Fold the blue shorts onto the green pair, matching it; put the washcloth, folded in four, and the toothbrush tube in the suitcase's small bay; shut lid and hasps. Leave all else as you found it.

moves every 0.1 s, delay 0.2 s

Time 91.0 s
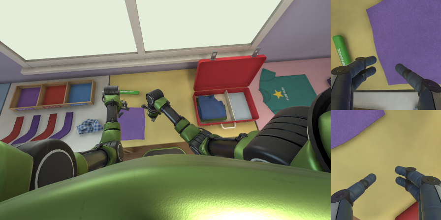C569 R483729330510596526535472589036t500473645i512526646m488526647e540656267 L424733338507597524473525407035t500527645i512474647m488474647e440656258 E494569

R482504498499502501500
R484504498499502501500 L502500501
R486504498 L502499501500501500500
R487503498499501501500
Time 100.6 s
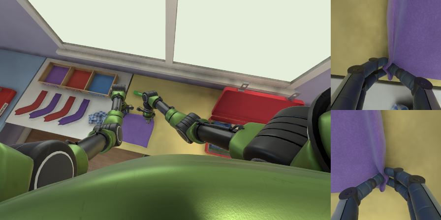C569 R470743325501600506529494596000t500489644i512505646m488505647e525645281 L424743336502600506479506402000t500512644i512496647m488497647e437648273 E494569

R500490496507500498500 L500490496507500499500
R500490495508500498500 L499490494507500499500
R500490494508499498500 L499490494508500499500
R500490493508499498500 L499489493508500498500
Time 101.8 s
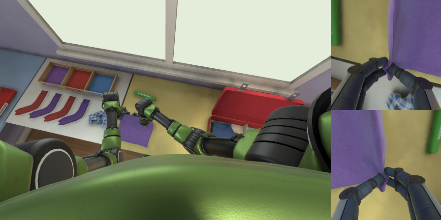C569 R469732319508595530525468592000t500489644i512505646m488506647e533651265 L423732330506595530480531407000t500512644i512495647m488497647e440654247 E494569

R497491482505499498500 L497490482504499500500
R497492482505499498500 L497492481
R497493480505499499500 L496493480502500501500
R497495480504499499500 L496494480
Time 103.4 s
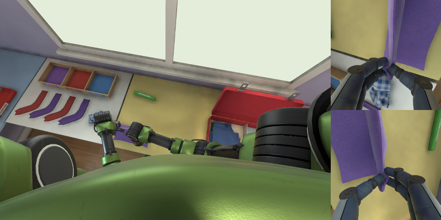C569 R463728294510588546519453586000t500489643i512505646m488506647e540654255 L417728304503593538481537409000t500511644i512495647m488497647e449652220 E494569

R498509488501499500500 L498508487
R498509489 L498509489
R499509490 L498509490
R499508491 L498509491
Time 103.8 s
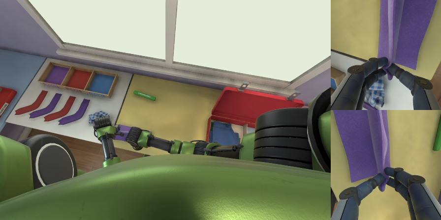C569 R462731289510588547519452586000t500489643i512505646m488506647e540654254 L416731299501592538480538409000t500511644i512495647m488497647e451651217 E494569

R499508492 L499508492
R499508493 L499508493
R500508494501500500500 L499507494
R500507495 L499507495
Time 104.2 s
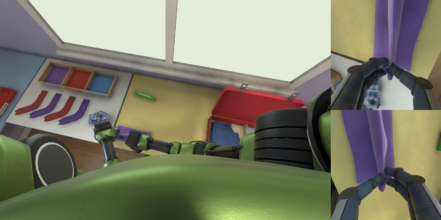C569 R461734286510588547518452586000t500490643i512505646m488506647e539654254 L415734296501592538480538409000t500511644i512495647m488497647e453651216 E494569

R500506495 L499506495
R500506496 L499506496
R500506496 L500505497
R500505497 L500505497
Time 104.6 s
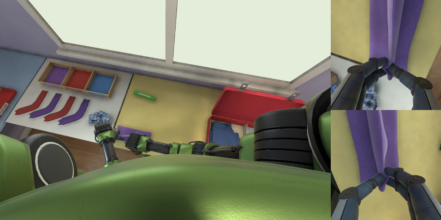C569 R461737284510587548518451585000t500490643i512505646m488506647e538654254 L414737294501592538480538409000t500511644i512495647m488497647e453651216 E494569

R500505497 L500505498
R500505497 L500505498
R500505498 L500504498
R501504498 L500504498
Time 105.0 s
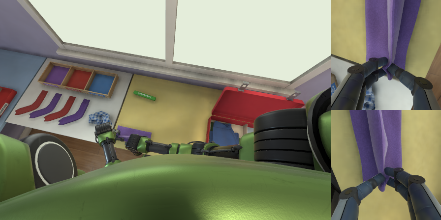C569 R460739283510587548518451585000t500490643i512505646m488506647e537653254 L414739293501592538480537409000t500511644i512495647m488497647e454651216 E494569

R501504498501500500500 L500504498
hold
hold
hold
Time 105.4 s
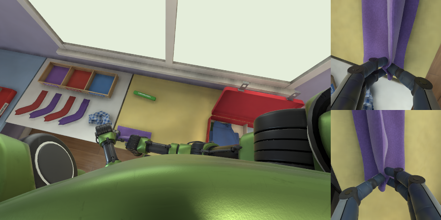C569 R460741283510587548518451585000t500490643i512505646m488506647e537653254 L414741293501592538480538409000t500511644i512495647m488497647e454651216 E494569

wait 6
R501500500 L500500500
R501500501 L501500501
R502501503 L501501503
R502501504 L501501504
R502501505 L501501505
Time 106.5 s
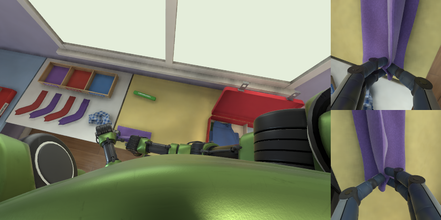C569 R460741283510587549518450585000t500490643i512505646m488506647e536653254 L414741293501592538480538409000t500511644i512495647m488497647e454651216 E494569

R502501504 L502501505
R502501503 L502501504
R502501502 L501501502
hold
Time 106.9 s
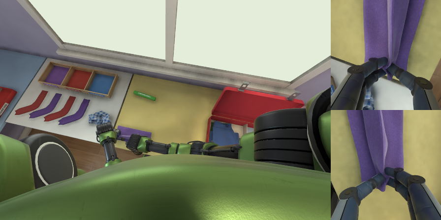C569 R460742284510587549519450585000t500490643i512505646m488506647e536653254 L414742294501592538480538409000t500511644i512495647m488497647e452651217 E494569

hold
R501499500
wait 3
Rt500517492i500486492m500483491 Lt500481491i500516492m500518491
R501500499t500504497i500499497m500497496 Lt500494496i500502496m500503496
Rt500488501i500516500m500515499 Lt500510501i500484500m500484499
Rt500481502i500519500m500521499 Lt500518502i500479500m500483499
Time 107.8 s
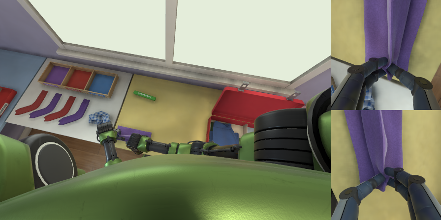C569 R461742285510587549518450585000t500490643i512505646m488506647e536653254 L414742295501592538480538409000t500511644i512495647m488496647e452651218 E494569

Rt500480503i500522501m500522500 Lt500520503i500478500m500478500
Rt500484502i500513501m500513501 Lt500512501i500487500
Rt500492501i500506500m500505500 Lt500504500i500495500m500491500
Rt500499500i500501500 Lm500497500
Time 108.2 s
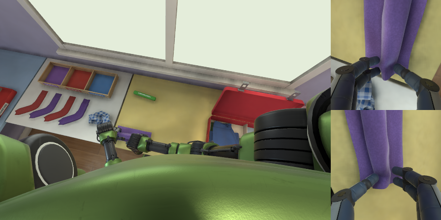C569 R461742285510587549518450585032t500474645i512523646m488524646e536653254 L414742295501592538480538409030t500526646i512477647m488480646e452651218 E494569

R500499499t500503500 L501499499t500499500
Rt500504500
hold
R501498499 L500499498
R501498498 L500498498
R501498498
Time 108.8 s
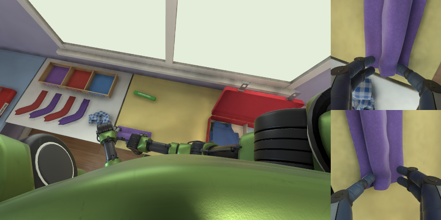C569 R461742285510587549518450585041t500470646i512529647m488528646e536653254 L414742295501592538480538409041t500530646i512472647m488472647e452651218 E494569

R500498498 L501498498
R500497498 L501498498
R500497498 L500497498
R500496498 L500496498499500500500
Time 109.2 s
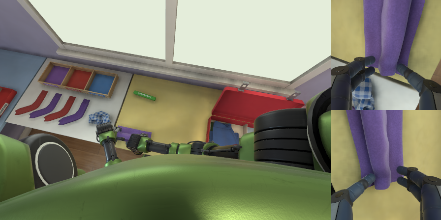C569 R461741284510587549518450585040t500471646i512529647m488528646e537653254 L414742295501592538480538409041t500529646i512472647m488472647e452651218 E494569

R500495498 L500494498498500501500
R500493497 L500492497497500501500
R500491497 L501491497497500501500
R500490497 L501490497497500500500
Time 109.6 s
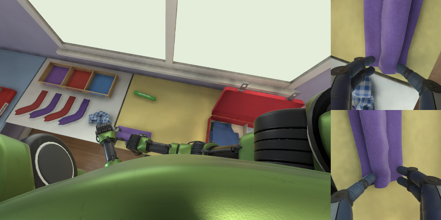C569 R460740284510587549518450585040t500471646i512529647m488528646e537653254 L414741294501593537480537409041t500529646i512472647m488472647e453651217 E494569

R500489497 L500489498497500501500
R500489497 L500488498
R501489499498499500500 L500488499498500501500
R501489501496497500500 L501489500
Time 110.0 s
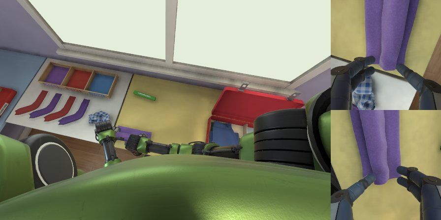C569 R460737283510587549518450585040t500471646i512529647m488528646e538654254 L414738293500594534480533408041t500529646i512472647m488472647e452651217 E494569

R502489502493494501500 L501489501
R502489503492493501500 L502488503
R502488505491493501500 L502488504
R502487506491493501500 L502488506
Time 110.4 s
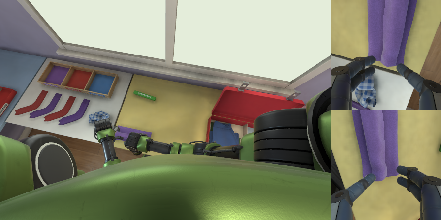C569 R460733283508589545516454588040t500471646i512529647m488528646e540654254 L414733293499595532480531407041t500529646i512472647m488472647e452651216 E494569

R502489506493494501500 L501489505
R501493504496496501500 L501493503
R501497501
hold
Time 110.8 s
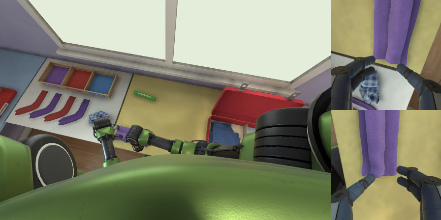C569 R461729284504593537509463593040t500471646i512529647m488528646e541654254 L414730295499595532480531407041t500529646i512472647m488472647e451651216 E494569

hold
R501504506499500500500 L505503505
R502507512 L509507511500500499500
R503510516 L512509514
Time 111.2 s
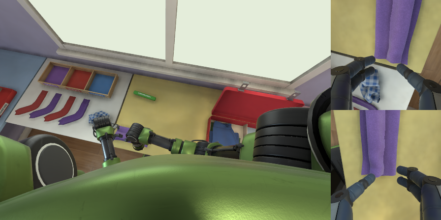C569 R461728285502594534507466594040t500471646i512529647m488528646e541654254 L414729295499595532480531407041t500529646i512472647m488472647e451651216 E494569

R503510515499500500500 L511510514
R503510513499500500500 L510509511
R502509511499500500500 L509509509500500499500
R502508507499500500500 L507508506
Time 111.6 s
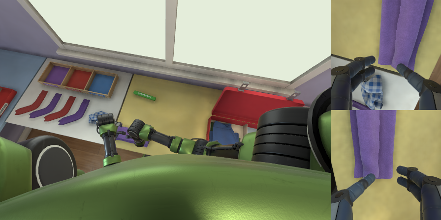C569 R462732290502594533507467594040t500471646i512529647m488528646e539654256 L418732300500595532480531407041t500529646i512472647m488472647e449652219 E494569

R501508504499500500500 L506508503
R501508501499500500500 L504508500
R500508500 L503507499
R500507498 L502507498
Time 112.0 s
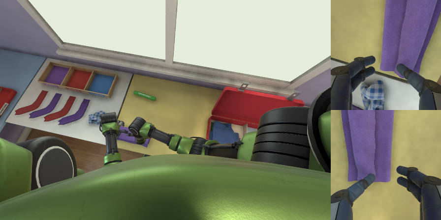C569 R462735293502595532507468595040t500471646i512529647m488528646e537653257 L420735302501595531480531407041t500529646i512472647m488472647e447653222 E494569

R500507497 L502507496
R500506496 L501506496
R500506496 L501506495
R500506495 L501506495
